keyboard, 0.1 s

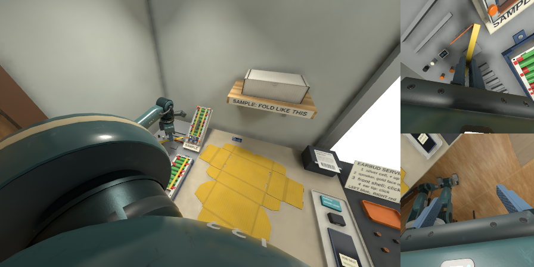R 455 212 -199, 0 100 0, 68 0 -73, 110. L -161 511 543, -1 100 2, 28 2 -96, 9. Base. Head 47 41. Camera 578, 0 66 75, 100 0 0

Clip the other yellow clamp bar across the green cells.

L> d4 s22 q7 x8
